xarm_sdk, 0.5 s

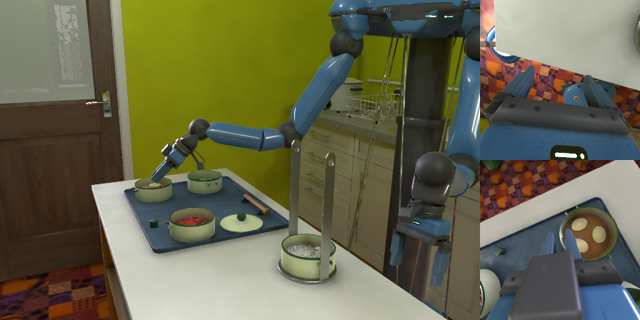R 612 -620 98, 55 -43 -72, -61 -79 0, 22. L 570 245 61, 16 -1 -99, -32 -95 -4, 94. Base. Camera 1426 502 533, -72 -65 -27, -67 74 0
right.set_servo_cartesian([611.9, -620.4, 98.0, 179.9, -44.1, -37.9])
right.set_gripper_position(199)
left.set_servo_cartesian([570.0, 245.2, 60.9, -177.6, -9.2, -19.0])
left.set_gripper_position(850)
base.move(0.0, 0.0, 0.0)

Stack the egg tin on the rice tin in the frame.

right.set_servo_cartesian([620.7, -626.3, 78.7, 179.9, -44.1, -37.9])
left.set_servo_cartesian([570.0, 245.3, 60.9, -177.6, -9.2, -19.0])
base.move(0.0, -0.2, 0.0)
